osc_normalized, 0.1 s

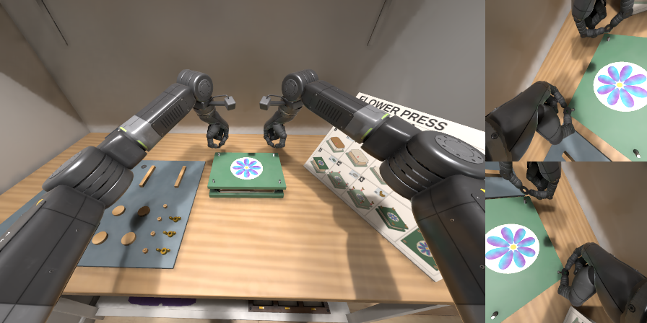R 656 -117 93, -27 -16 -95, 82 47 -32, 5, tips 17 32 107, 19 59 108, 6 45 65, -10 42 58, -22 41 52. L 657 92 92, -27 16 -95, -82 48 31, 6, tips 17 -31 107, 18 -60 108, 6 -45 64, -11 -42 58, -22 -41 52. Base. Head 0 30. Camera 182 0 434, 76 0 -65, 0 -100 0

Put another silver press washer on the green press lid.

[0.001, 0.003, -0.037, -0.013, 0.024, -0.003, 1.00, 0.000, 0.000, 0.000, 0.000, 0.000, 0.000, 0.000, 0.000, 0.000, 0.000, 0.000, 0.000, 0.000, 0.000, 0.000, -0.001, -0.003, -0.041, 0.014, 0.024, -0.006, 0.95, 0.000, 0.000, 0.000, 0.000, 0.000, 0.000, 0.000, 0.000, 0.000, 0.000, 0.000, 0.000, 0.000, 0.000, 0.000, 0.000, 0.000, 0.000, 0.000, 0.000]
